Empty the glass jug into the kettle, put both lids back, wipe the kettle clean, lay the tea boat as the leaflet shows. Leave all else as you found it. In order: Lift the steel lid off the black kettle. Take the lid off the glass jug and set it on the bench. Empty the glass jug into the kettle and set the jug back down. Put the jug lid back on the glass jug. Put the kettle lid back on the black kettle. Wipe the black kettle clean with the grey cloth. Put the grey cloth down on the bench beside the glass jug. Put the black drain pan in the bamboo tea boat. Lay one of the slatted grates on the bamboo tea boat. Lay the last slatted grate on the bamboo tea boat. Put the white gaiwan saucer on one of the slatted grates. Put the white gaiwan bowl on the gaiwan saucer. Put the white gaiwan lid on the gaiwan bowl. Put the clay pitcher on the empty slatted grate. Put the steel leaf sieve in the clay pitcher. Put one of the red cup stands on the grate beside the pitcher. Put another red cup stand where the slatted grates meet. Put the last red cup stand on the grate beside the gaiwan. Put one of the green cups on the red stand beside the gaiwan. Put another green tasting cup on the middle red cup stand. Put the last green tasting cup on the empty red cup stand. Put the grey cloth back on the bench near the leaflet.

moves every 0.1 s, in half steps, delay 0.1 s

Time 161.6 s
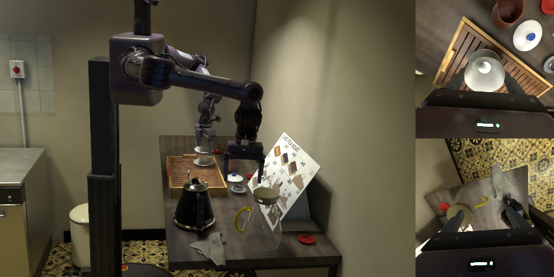C518 R535634553501600500400501503098e463546542 L501668712500600500562500422086e485571779

L501530504
L501526504
L500516503502502499516
hold
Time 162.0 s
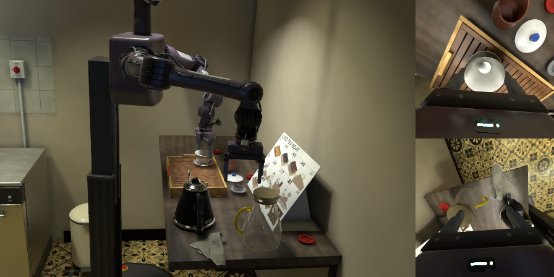C518 R535634553501600500400501503098e463546542 L502673712500600500562500421086e485573778

L497500503500500500500
hold
hold
hold
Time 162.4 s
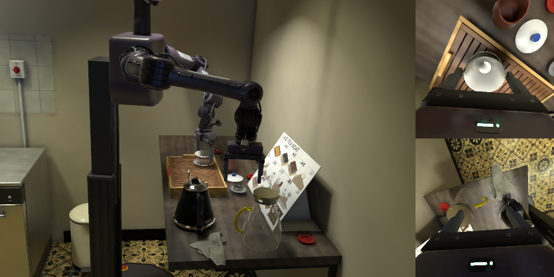C518 R535634553501600500400501503098e463546542 L502674712500600500561500421102e486573778

L498496501
L498478501
L504460499500500500460
L537460488500500500460
